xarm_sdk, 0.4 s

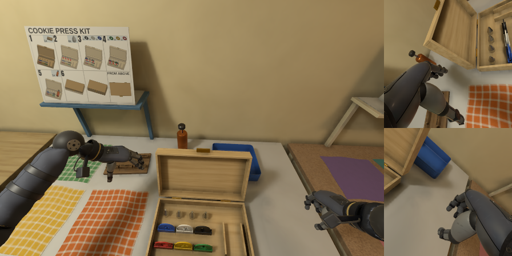R 382 -370 152, -1 0 -100, 100 0 -1, 27, tips 15 18 124, 15 76 125, 6 44 75, -10 40 66, -22 39 59. L 513 260 174, 4 0 -100, -51 86 -1, 96, tips 15 12 123, 21 -105 124, 4 -106 125, -12 -106 122, -28 -103 103. Base. Head 1 38. Camera 136 3 689, 79 2 -62, 3 -100 0
right.set_servo_cartesian([382.4, -370.4, 152.2, -179.7, -0.1, 90.0])
right.set_gripper_position(237)
right.move_thumb(14.7, 18.1, 124.2)
right.move_index(15.1, 75.9, 125.2)
right.move_middle(5.7, 43.9, 74.9)
right.move_ring(-10.0, 40.2, 65.7)
right.move_little(-21.7, 39.3, 59.1)
left.set_servo_cartesian([513.0, 259.6, 173.6, -179.2, 1.9, -149.0])
left.set_gripper_position(850)
left.move_thumb(15.3, 11.8, 123.2)
left.move_index(20.8, -105.4, 124.3)
left.move_middle(3.8, -106.5, 125.1)
left.move_ring(-12.3, -106.4, 121.7)
left.move_little(-28.1, -102.8, 103.1)
base.move(0.0, 0.0, 0.0)
head.move(1.5, 38.2)

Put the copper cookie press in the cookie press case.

right.set_servo_cartesian([382.3, -370.9, 152.0, -179.7, -0.2, 90.0])
right.set_gripper_position(236)
right.move_thumb(14.7, 18.1, 124.3)
right.move_index(15.0, 74.9, 125.1)
right.move_middle(5.6, 43.9, 74.9)
right.move_ring(-10.0, 40.3, 65.9)
right.move_little(-21.4, 39.2, 59.2)
left.set_servo_cartesian([564.8, 274.1, 182.8, -178.6, 5.4, -163.1])
left.move_thumb(15.4, 11.9, 123.2)
left.move_index(20.7, -104.8, 124.7)
left.move_middle(3.7, -106.5, 125.0)
left.move_ring(-12.5, -105.7, 121.7)
left.move_little(-28.4, -104.5, 102.1)
